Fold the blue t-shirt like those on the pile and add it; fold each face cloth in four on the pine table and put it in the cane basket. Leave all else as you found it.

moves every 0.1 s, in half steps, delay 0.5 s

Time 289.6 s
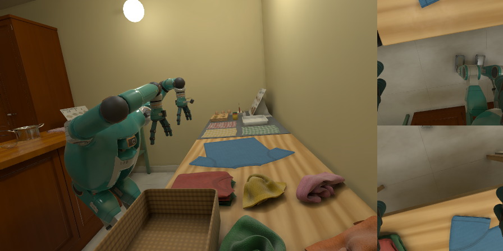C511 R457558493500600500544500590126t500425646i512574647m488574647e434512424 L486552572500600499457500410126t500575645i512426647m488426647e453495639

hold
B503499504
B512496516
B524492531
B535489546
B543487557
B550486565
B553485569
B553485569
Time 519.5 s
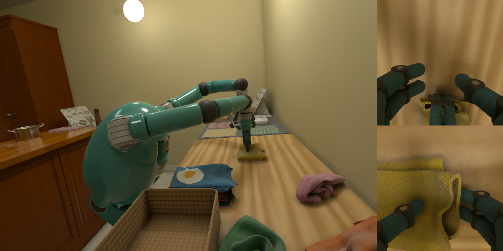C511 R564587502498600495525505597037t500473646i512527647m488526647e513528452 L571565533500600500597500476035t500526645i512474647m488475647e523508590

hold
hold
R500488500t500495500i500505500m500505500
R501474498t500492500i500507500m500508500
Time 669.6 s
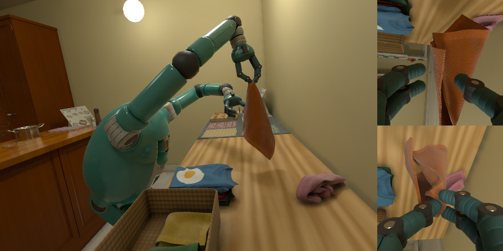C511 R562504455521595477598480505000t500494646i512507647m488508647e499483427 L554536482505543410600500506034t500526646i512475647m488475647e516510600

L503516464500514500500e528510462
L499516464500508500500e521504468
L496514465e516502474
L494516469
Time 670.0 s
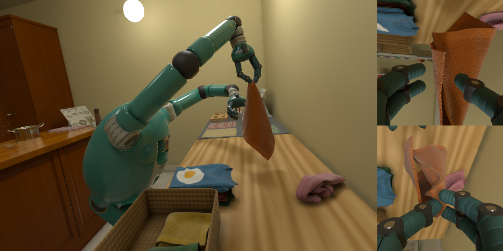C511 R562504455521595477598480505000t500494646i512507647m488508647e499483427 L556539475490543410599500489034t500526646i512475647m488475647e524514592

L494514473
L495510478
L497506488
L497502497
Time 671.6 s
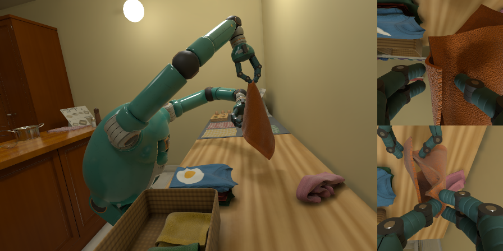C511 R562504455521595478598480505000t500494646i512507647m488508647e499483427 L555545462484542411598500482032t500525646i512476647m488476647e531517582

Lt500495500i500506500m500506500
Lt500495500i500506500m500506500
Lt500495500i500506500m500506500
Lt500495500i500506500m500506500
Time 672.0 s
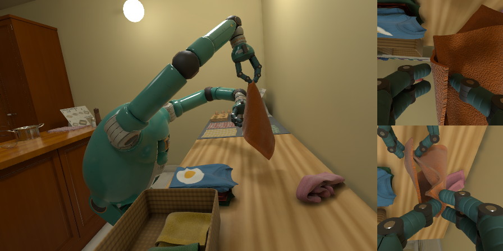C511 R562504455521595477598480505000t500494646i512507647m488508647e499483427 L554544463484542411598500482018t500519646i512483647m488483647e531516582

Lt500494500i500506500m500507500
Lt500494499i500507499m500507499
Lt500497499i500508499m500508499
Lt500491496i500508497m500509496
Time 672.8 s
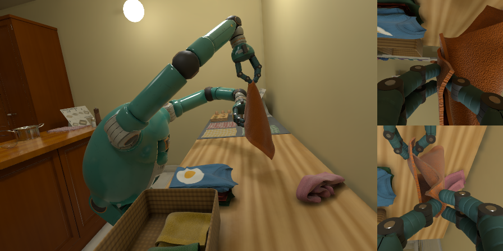C511 R562504455521595477598480505000t500494646i512507647m488508647e499483427 L554544463484542411598500482001t500511647i512494648m488493649e531516582

hold
hold
hold
hold
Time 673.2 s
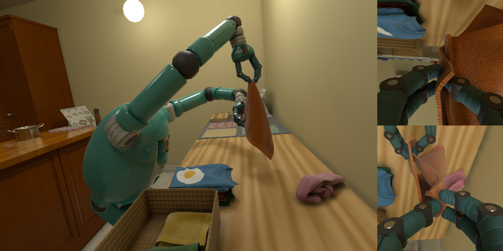C511 R562504455521595477598480505000t500494646i512507647m488508647e499483427 L554544463484542411598500482000t500511646i512495648m488495648e531516582

hold
hold
hold
hold
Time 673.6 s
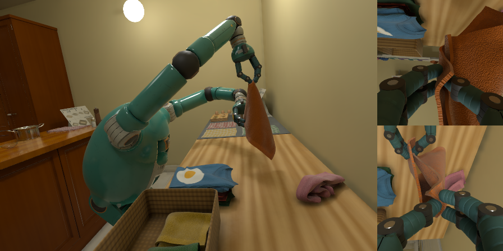C511 R562504455521595477598480505000t500494646i512507647m488508647e499483427 L554544463484542411598500482000t500510646i512495648m488495648e531516582

hold
hold
hold
hold
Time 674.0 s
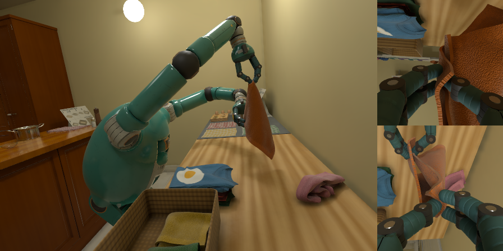C511 R562504455521595477598480505000t500494646i512507647m488508647e499483427 L554544463484542411598500482000t500510646i512495648m488495648e531516582

hold
hold
hold
hold
hold
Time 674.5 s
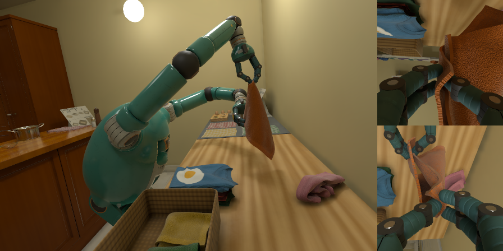C511 R562504455521595477598480505000t500494646i512507647m488508647e499483427 L554544463484542411598500482000t500510646i512495648m488495648e531516582

hold
hold
hold
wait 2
R500500500497490501500 L504500506503500497500
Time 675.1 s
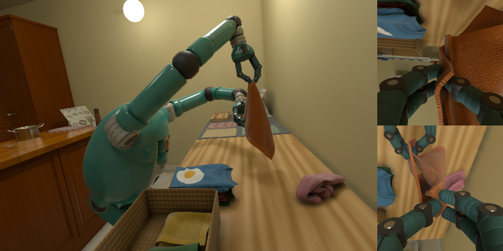C511 R562504455521595477598480505000t500494646i512507647m488508647e499483427 L554544463484542411598500482000t500510646i512495648m488495648e531516582

R502500501495480502500 L507500514509500495500
R502500501495476502500 L508498517511502494500
R502500501497476503500 L509496515511502494500
R502502501497474503500 L509498515511502494500
R502502501495472502500 L508498517512502492500
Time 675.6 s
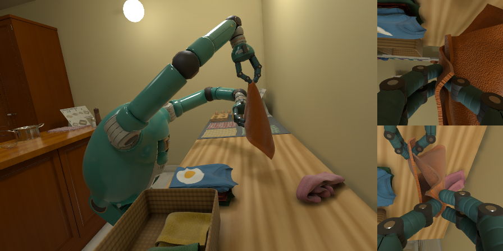C511 R562504455521595477598480508000t500494646i512507647m488508647e499483427 L555544463484543411598499482000t500510646i512495648m488495648e531516582

R501502498495472502500e495496487 L510498518512502492500
R501502498495472502500 L510496518512502492500
R502500501495470502500 L510496518512502492500
R502502501495470502500 L512496518513502491500
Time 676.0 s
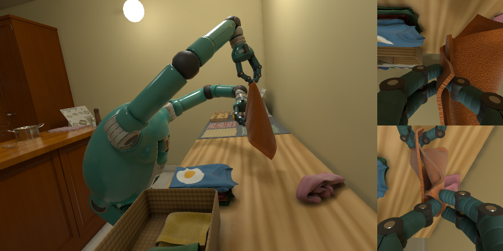C511 R563504455523595479595483527000t500494646i512507647m488508647e499483426 L556544467485551415598497481000t500510646i512495648m488495648e530512583

R503504499495470502500 L512496518513502491500
R503502499495468502500 L511496520515502491500
R503502499492468503500 L511496520515500491500
R500504500489468504500 L513496521514498493500
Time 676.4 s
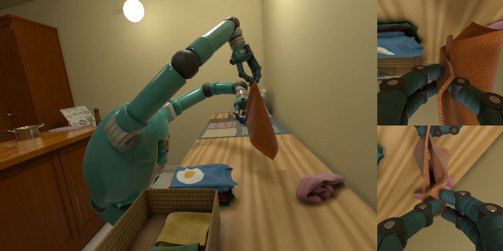C511 R563504455526594480586486548000t500494646i512507647m488507647e498483423 L559544471487560421597493479000t500510646i512495648m488495647e529509582

R500506500491466505500 L513494521512498492500
R503506499491466505500t500517491 L512494523513498491500m500515493
R503508497489466504500 L512494523515498491500
R503508499489466504500e497500492 L514492524515496491500
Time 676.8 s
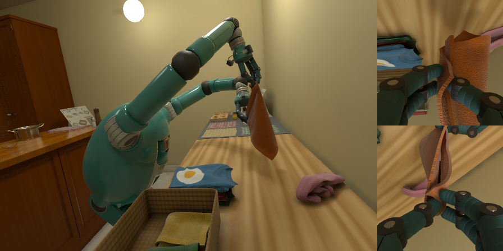C511 R564505455529594482570492570000t500494646i512507647m488507647e499484420 L561542476492569429597488477000t500510646i512495648m488495647e528505582

R503508499489466504500 L514492522516496490500e491478496
R503508499489464504500 L513492521516498490500e491478496
R503510499491464505500 L511492520515498491500e493482497
R503510499491466505500 L513492521515498491500e493484497
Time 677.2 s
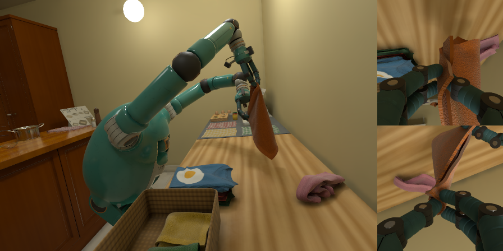C511 R564507455530594483553499585000t500494646i512507647m488507647e499486419 L564541481497576435596485477000t500510646i512495648m488495647e526502582

R503510497489466504500 L513494519515498491500
R503512497489464504500 L512492518513496491500
R503512497489464504500 L512492518513496491500
R501512498488464503500 L512494516512496492500
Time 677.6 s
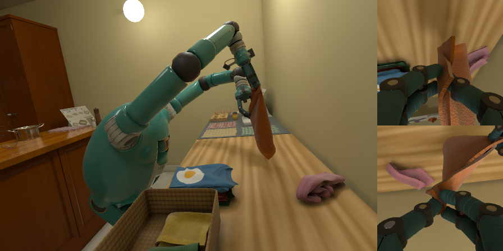C511 R565509455531594484527507596000t500494646i512507647m488507647e499486417 L567540486504583444595480478000t500510646i512495648m488495647e524498581

R501512498488464503500 L512496516512496492500
R503512497489466504500 L512494516512496492500
R504512495489466504500 L513494515512496492500
R502514495488466503500 L513494515512496492500
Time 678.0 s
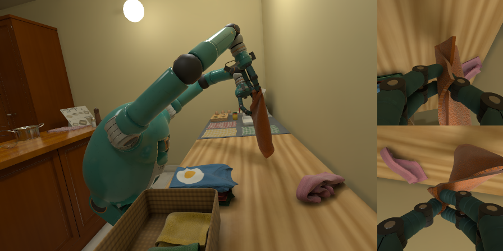C511 R566512455532594486500515599000t500494646i512508647m488507647e500488415 L570538490511587453594476478000t500510646i512495648m488495647e523495580

R502516495488466503500e499502488 L511496514512496492500e502498495
R502514495489468504500 L511496514512496492500e505502494
R502514495489468504500 L511498514512496492500
R502514495488468503500 L511496514512496492500
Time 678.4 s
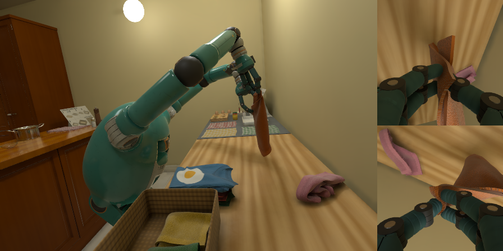C511 R566515455533593487473523594000t500494646i512509648m488507647e501490413 L572536493518590461594472478000t500510646i512495648m488495647e522492579

R501514492488468503500 L509496513511496494500
R500514491488470503500 L509496513511494494500e503500493
R500514491488470503500 L511496514511494496500e507506494
R501514492488470503500 L511498514511496496500e504504495
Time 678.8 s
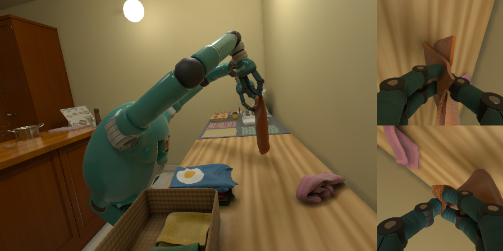C511 R567519455534593489450528582000t500495646i512511648m488507647e501492410 L575534496524592469592469478000t500510646i512495648m488495647e523492577

R502516490488472503500 L511498514509496495500e502500495
R501518487488474503500 L509496515509494495500
R499516487488474503500 L509496515509494495500
R499516487488476503500 L510496516509494495500
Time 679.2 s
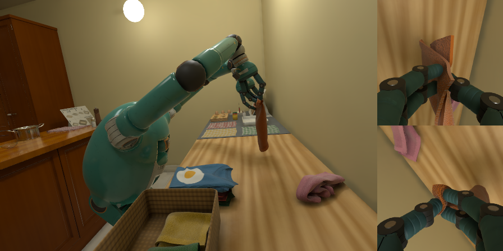C511 R567522455535593490431533565000t500495646i512511649m488507647e502494408 L576533497529593477592466478000t500510646i512495648m488495648e524491575

R500516485488476503500 L510496516508494497500m500517492
R502518486488478503500 L509496513508496497500e503504497
R502518486488478503500 L509496513508496497500e506506496
R500514496490480502500i500492496 L506494505506496496500e505504494
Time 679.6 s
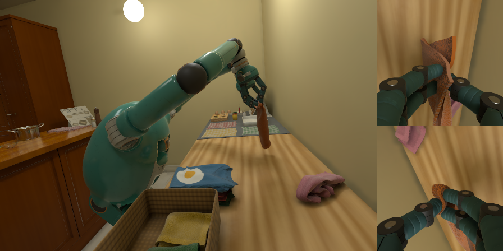C511 R568525456536593492419536546000t500495646i512511648m488507647e502496407 L577531498533593483591464478000t500510646i512495648m488494648e524490573

R500510496495488502500
hold
hold
hold
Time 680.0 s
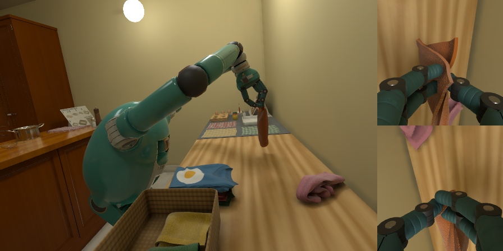C511 R568529455537593492411537527000t500495645i512502645m488508647e502498405 L579530500535593489590463478000t500510646i512495648m488494648e524490571

hold
hold
hold
hold
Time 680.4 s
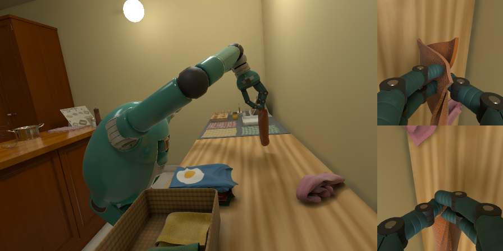C511 R569530455537593492410537521000t500495645i512502645m488507647e502499404 L579530500536593491590462479000t500510646i512495648m488494648e525490571

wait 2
R490510498501508503500 L498500499504504502500
R480520500505514504500 L495500496505510502500
R475526502508516506500 L494500493505512504500
R473526506508516506500e494504484 L493500492505512504500
R473528507508518506500 L491502491506514505500
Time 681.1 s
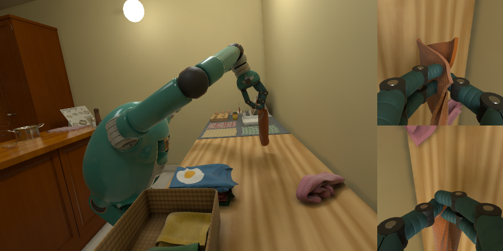C511 R569530455537593492410537521000t500495645i512502645m488507647e502499404 L579530500536593491590462479000t500510646i512495648m488494648e525490571

R470530508510520507500 L491502491506516505500
R469534510513520506500 L492502490506516505500
R468534512513520506500 L492502490506516505500
R467532516512522508500 L489504491507518508500
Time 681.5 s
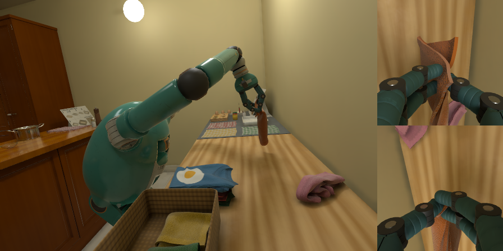C511 R564534455533594494411534530000t500495645i512502645m488508647e502500402 L578530499534594492589465471000t500510646i512495648m488494648e526490569

R465532519510522507500 L490504493507520508500
R463534523509522504500 L489506495506522505500
R463534525509522504500 L488510497506524505500
R462534527511522505500 L488514497506524507500
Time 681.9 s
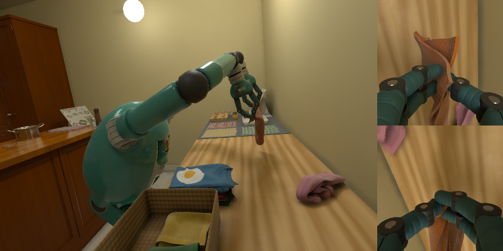C511 R558540458529596497415527545000t500495645i512502645m488508647e502503398 L576531497529595493586471459000t500510646i512495648m488494648e527490566

R460534530511522505500 L488516497506524507500
R463534529508524506500e505506504 L486518498506526507500
R464536527508524506500e505506504 L484520497507526508500
R467538525509524504500e504508502 L484522497507524508500
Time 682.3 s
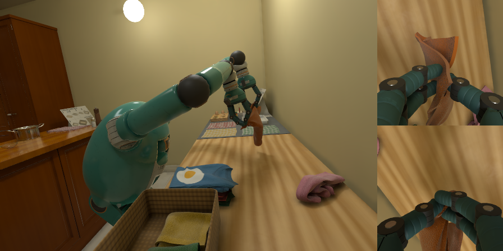C511 R549549463525597500424519562000t500495645i512502645m488508647e502506397 L573533495523597495579478442000t500510646i512495648m488494648e528491564

R469540519509522504500 L483524494506524507500
R471542511509516504500 L479530493504518506500
R472544503506508505500 L477532492502510505500
R475548493505504504500 L474538489502506505500
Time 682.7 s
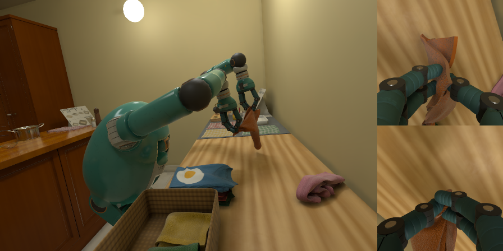C511 R541555469522597503435513575000t500495645i512502645m488508647e503508397 L571536495518598495569484429000t500510646i512495648m488495648e529493564

R473550488503504503500 L475544487502506505500e505506494
R472548483503504503500 L476544485502506505500
R472544483503502503500 L473542486502506505500
R474542484503502503500 L475542487502504505500
